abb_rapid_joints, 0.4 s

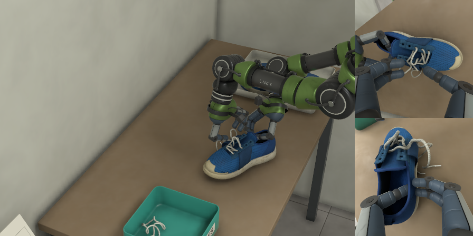R joints -11 8 57 56 -82 12, 485 15 55, 37 55 -75, 83 -56 -1, 1, tips 0 -11 128, 12 5 130, -12 8 131. L joints -14 14 72 -20 -86 -100, 518 101 119, -20 -29 -94, 38 86 -35, 34, tips 0 26 130, 12 -25 131, -12 -25 130. Torso joints 822. Base. Camera 23 1438 1213, 37 -72 -59, -89 -45 -1
T_ROB_R: MoveAbsJ [-10.7,8.4,56.8,55.8,-81.5,12.1], vmax, fine, tool0;
T_ROB_R: g_MoveTo 0.8;
T_ROB_R: Set_thumb [0.0,-11.3,128.0];
T_ROB_R: Set_index [11.5,5.4,129.8];
T_ROB_R: Set_middle [-11.5,7.8,131.2];
T_ROB_L: MoveAbsJ [-14.2,14.3,72.3,-19.9,-86.3,-100.3], vmax, fine, tool0;
T_ROB_L: g_MoveTo 33.7;
T_ROB_L: Set_thumb [0.0,25.9,129.6];
T_ROB_L: Set_index [11.5,-24.8,130.5];
T_ROB_L: Set_middle [-11.5,-24.9,130.4];
Set_torso [822.4];
Set_base [0.0,0.0,0.0];

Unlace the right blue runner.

T_ROB_R: MoveAbsJ [-10.7,8.3,55.7,55.7,-80.4,10.1], vmax, fine, tool0;
T_ROB_R: g_MoveTo 0.0;
T_ROB_R: Set_thumb [0.0,4.1,117.6];
T_ROB_R: Set_index [11.5,-4.7,123.6];
T_ROB_R: Set_middle [-11.5,-6.3,122.2];
T_ROB_L: MoveAbsJ [-11.0,12.9,76.5,-14.1,-84.0,-112.4], vmax, fine, tool0;
T_ROB_L: g_MoveTo 34.4;
T_ROB_L: Set_thumb [0.0,26.9,129.0];
T_ROB_L: Set_index [11.5,-25.2,131.2];
T_ROB_L: Set_middle [-11.5,-25.8,130.8];
Set_base [0.1,-0.1,0.0];
